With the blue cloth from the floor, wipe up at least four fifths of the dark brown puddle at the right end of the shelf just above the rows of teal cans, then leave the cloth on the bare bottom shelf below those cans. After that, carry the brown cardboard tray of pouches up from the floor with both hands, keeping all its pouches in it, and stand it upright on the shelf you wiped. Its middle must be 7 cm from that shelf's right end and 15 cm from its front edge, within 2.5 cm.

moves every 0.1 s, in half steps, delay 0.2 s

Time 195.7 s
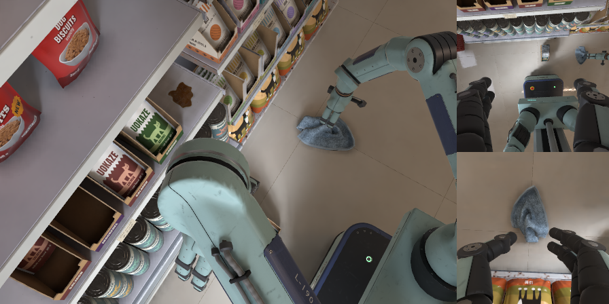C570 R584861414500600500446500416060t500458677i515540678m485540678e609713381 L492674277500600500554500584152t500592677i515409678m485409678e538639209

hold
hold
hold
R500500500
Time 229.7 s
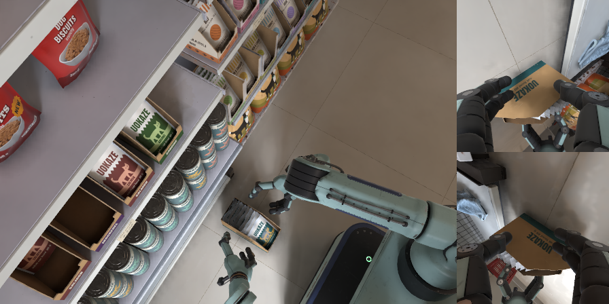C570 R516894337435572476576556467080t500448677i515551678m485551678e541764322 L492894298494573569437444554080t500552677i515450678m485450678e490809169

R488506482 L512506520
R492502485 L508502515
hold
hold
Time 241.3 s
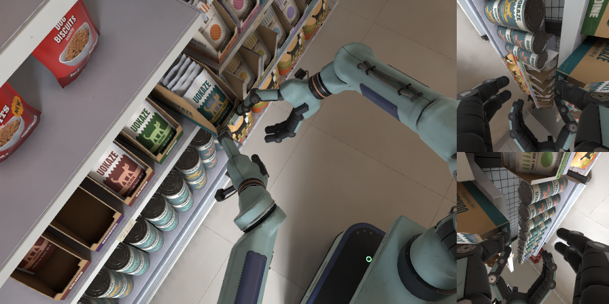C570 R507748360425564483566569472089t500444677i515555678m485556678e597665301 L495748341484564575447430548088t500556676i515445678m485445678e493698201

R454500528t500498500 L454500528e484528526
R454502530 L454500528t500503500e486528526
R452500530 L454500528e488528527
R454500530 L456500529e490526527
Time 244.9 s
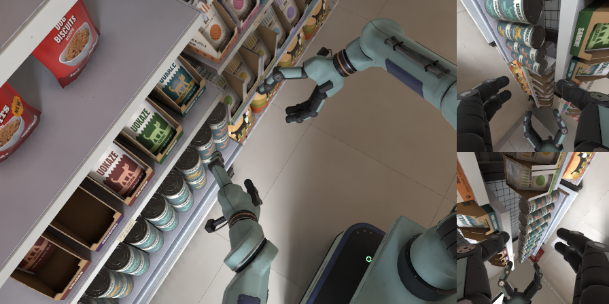C570 R524743370425564483566569472090t500443677i515555678m485556678e608662307 L493743322484564575447430548090t500557677i515445678m485445678e497693181

hold
hold
hold
hold
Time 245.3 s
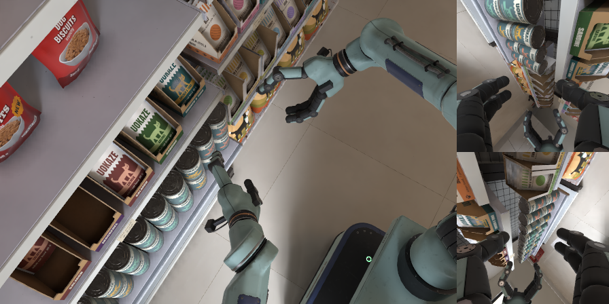C570 R524743370425564483566569472090t500443677i515555678m485556678e608662307 L493743322484564575447430548090t500557677i515445678m485445678e497693181

done
